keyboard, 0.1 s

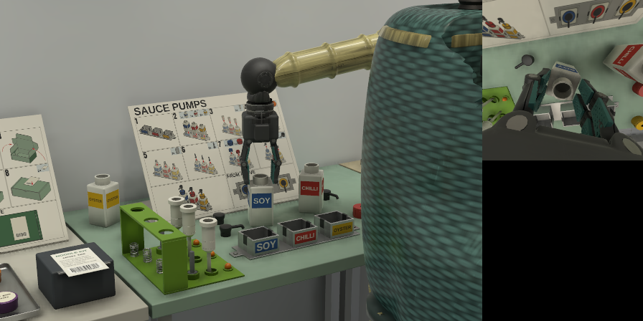R 39 538 1788, 0 100 0, 100 0 7, 53. Camera 660, 0 27 96, 100 1 0

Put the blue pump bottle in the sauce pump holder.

> x40
